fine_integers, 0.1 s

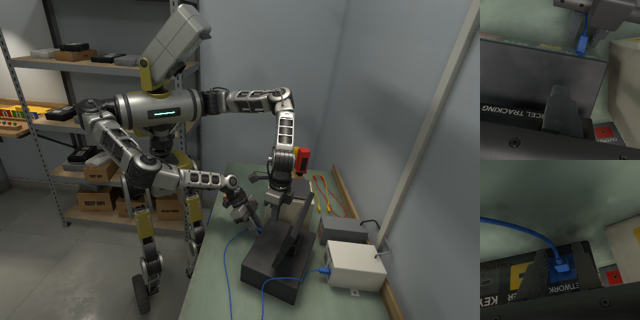R 456 213 28, 54 34 -77, -54 84 0, 30. L 524 220 140, 0 0 -100, -50 87 0, 0. Base. Camera 1020 -239 697, -75 47 -47, 51 86 5
45564,21252,2752,-6931,23671,2506,2970,52374,21962,13974,8138,-30330,-5,0,0,0,0

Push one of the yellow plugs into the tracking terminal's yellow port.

45360,21100,3380,-6932,23674,2507,2970,52374,21960,14651,8269,-30295,-6,26,8,0,-2
